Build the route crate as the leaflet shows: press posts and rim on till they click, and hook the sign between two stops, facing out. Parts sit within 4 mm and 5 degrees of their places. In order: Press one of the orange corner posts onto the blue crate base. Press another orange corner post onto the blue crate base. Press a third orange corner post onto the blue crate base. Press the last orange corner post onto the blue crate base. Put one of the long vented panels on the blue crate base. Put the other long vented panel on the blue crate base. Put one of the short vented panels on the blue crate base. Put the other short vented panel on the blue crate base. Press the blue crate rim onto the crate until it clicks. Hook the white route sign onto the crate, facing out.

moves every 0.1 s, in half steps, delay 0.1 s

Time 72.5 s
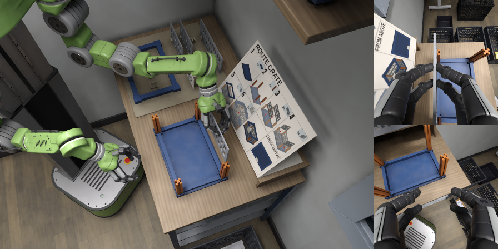C561 R449763349560580499498500400058t518464646i518537647m482537646r482463646e343740371 L525750379522583450405506468000t519505646i518490646m482492646r482507646e442721437

L497510503498500501500
L497510503
L497508503
L495504506
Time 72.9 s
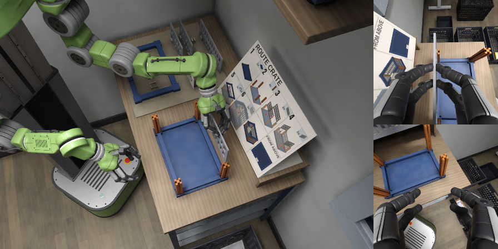C561 R449763349560580499498500400058t518464646i518537647m482537646r482463646e343740371 L525752380522583449405506468000t519505646i518490646m482492646r482507646e442722438

L495502506502500499500
L498504501504500501500
L499508496504500501500
L499514496
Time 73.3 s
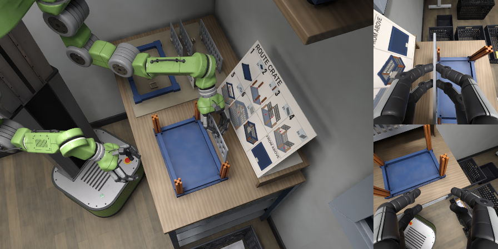C561 R449762349560580499498500400058t518464646i518537647m482537646r482463646e343740371 L525754380522584450405506468000t519505646i518490646m482492646r482507646e442723438

L499514496502500501500
hold
hold
hold
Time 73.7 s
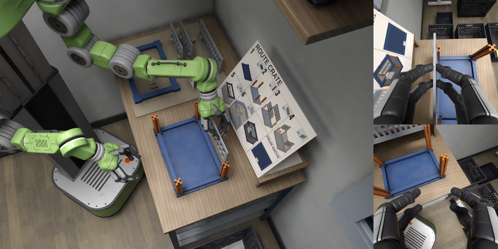C561 R449763349560580499498500400058t518464646i518537647m482537646r482463646e343740371 L525756379521585451405506468000t519505646i518490646m482492646r482507646e442723437

L498512501
L498532501
L498554501t500482491r500473484
L498566501
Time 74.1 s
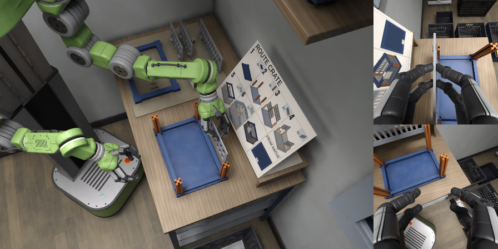C561 R449763349560580499498500400058t518464646i518537647m482537646r482463646e343740371 L525760379521585451405506469000t519505646i518490646m482492646r482507646e442725437

L498572501
L498570501
L496560501
L496548501
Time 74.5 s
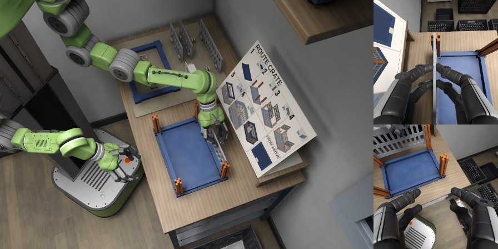C561 R449763349560580499498500400058t518464646i518537647m482537646r482463646e343740371 L525775379521585451405505469000t519505646i518490646m482492646r482507646e440731438

L498532501
L498516501
L498504501
hold
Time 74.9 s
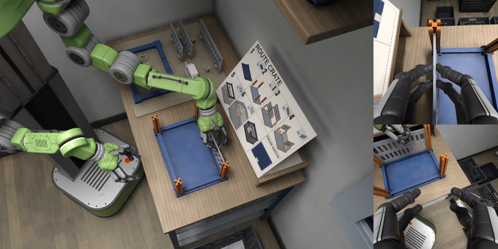C561 R449763349560580499498500400058t518464646i518537647m482537646r482463646e343740371 L525783379521585451405506469000t519505646i518490646m482492646r482507646e440734438

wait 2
Lt500486493i500521489m500522488r500479488
L498498501t500495498i500507497m500508497r500492497
Lt500501500i500499500m500499500r500501500
Lt500501500i500499500m500499500r500501500
Lt500502500i500499500m500499500r500502500
L498494499t500502500i500499500m500498500
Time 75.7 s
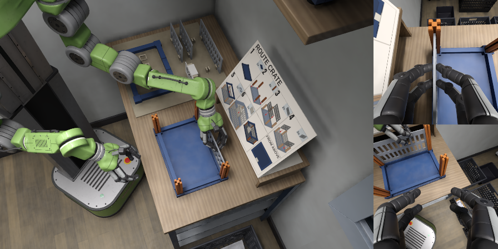C561 R449763349560580499498500400058t518464646i518537647m482537646r482463646e343740371 L525783379521585451405506468003t519507647i518488646m482490647r482509646e440734438

L498476501t500507500i500495500m500495500r500505500
L499450502t500513500i500489500m500490500r500511500
L495420516t500516500i500484500m500486500r500515500
L488404537i500489500
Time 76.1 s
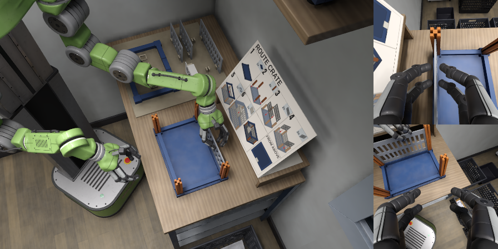C561 R449763349560580499498500400058t518464646i518537647m482537646r482463646e343740371 L525776380521585451405506468020t519517647i518481646m482483647r482516646e440732438

L480430577i500495500
L472472613500500500500i500501500
L469496631
L469500633i500501500e458512548
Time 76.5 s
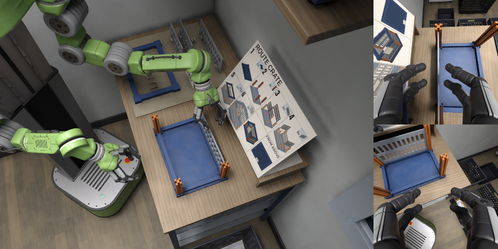C561 R449763349560580499498500400058t518464646i518537647m482537646r482463646e343740371 L520764398523584451406507468036t519525647i518474646m482475647r482525646e434729444

L469500633500500500500e465516542
L469502631
L469502631501500502500
L471500632
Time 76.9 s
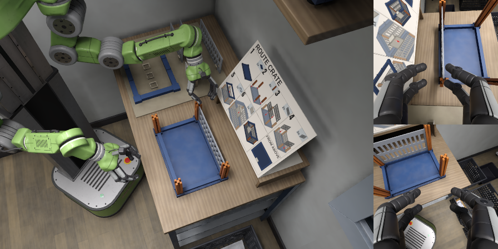C561 R449763350560580499498500400058t518464646i518537647m482537646r482463646e343741371 L515764423523584451406507468035t519525647i518475646m482474647r482525646e426732454

L480500634
L491500635501498502500
L505502634
L518502635
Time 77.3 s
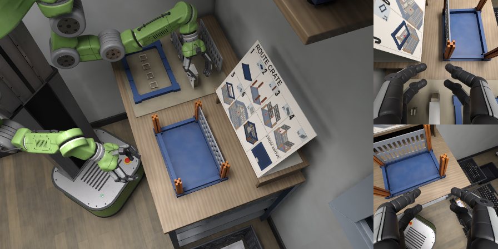C561 R449762349560580499498500400058t518464646i518537647m482537646r482463646e343741371 L511764456523584450406506467035t519525647i518475646m482474647r482525646e425730461

L533500630502500499500
L545498626
L556500623501498498500
L563502617
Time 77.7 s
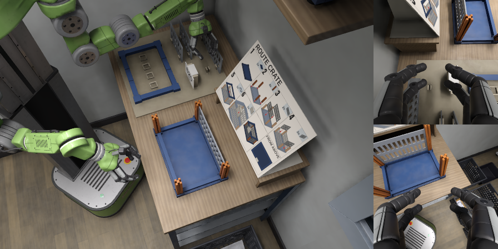C561 R449762350560580499498500400058t518464646i518537647m482537646r482463646e343741371 L518765480523584450406506467035t519525647i518475646m482474647r482525646e437724475

L558518600
L545534578
L525538547
L510530520
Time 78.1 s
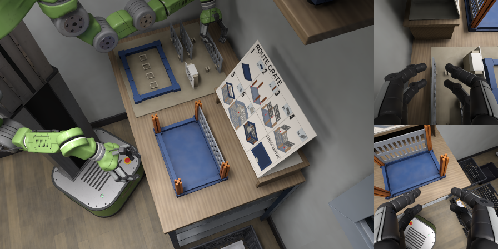C561 R450763350560580499498500400058t518464646i518537647m482537646r482463646e343741371 L531770503523583449406506467035t519525647i518475646m482474647r482525646e452717490

L499518504
hold
hold
hold
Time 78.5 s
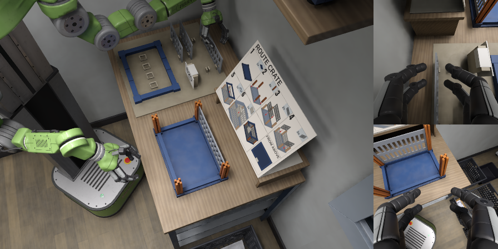C561 R449763349560580499498500400058t518464646i518537647m482537646r482463646e343741371 L532774504524584450406507467035t519525647i518475646m482474647r482525646e453719491

hold
hold
L498498499
L498498499
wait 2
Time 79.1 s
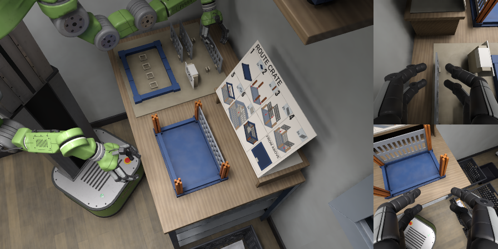C561 R449762350560580499498500400058t518464646i518537647m482537646r482463646e343741371 L532774504524584451406507466035t519525647i518475646m482474647r482525646e453719491

L498516499t500497500i500502500m500504500r500498500
L498536501t500495500i500504500m500506500r500495500
L498546501498500501500t500495500m500506500
L498544501t500495500i500504500m500506499r500495500
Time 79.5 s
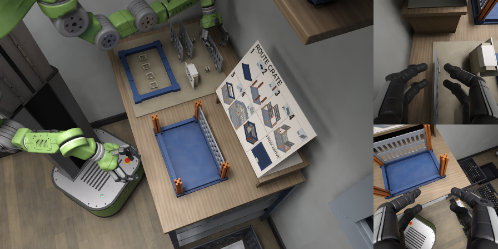C561 R449763350560580499498500400058t518464646i518537647m482537646r482463646e343741371 L532780504524584450406507466029t519522647i518477646m482478647r482522646e453720491

L496536499t500495500i500504500m500506499r500495500
L496522499t500495500i500504500m500506500r500495500
L498510499t500495500i500504500r500495500
L498502499t500495500i500504500m500504500r500495500
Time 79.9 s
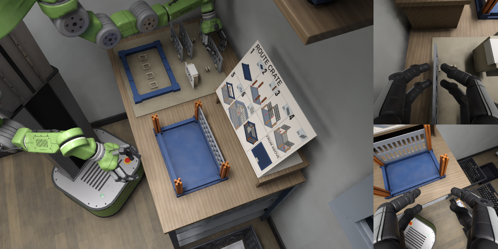C561 R449763350560580499498500400058t518464646i518537647m482537646r482463646e343741371 L532787504523583450406506466018t519516647i518481646m482485647r482517646e454723492

Lt500495500i500504500m500505500r500495500
Lt500495500i500504500m500505500r500495500
Lt500495500i500504500m500505500r500495500
Lt500495500i500504500m500505500r500495500
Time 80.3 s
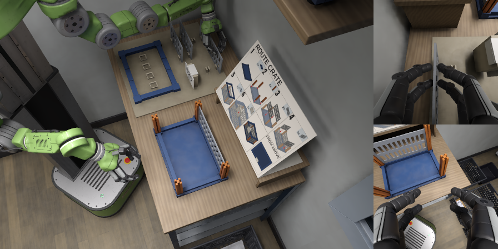C561 R449763350560580499498500400058t518464646i518537647m482537646r482463646e343741371 L532787504524583450406506466007t519509647i518486646m482490647r482511647e454723492

Lt500496500i500504500m500505500r500495500
Lt500500499i500504501m500501500r500500499
Lt500495498i500505498m500508497r500494497
Lt500487493i500515492m500519490r500482491
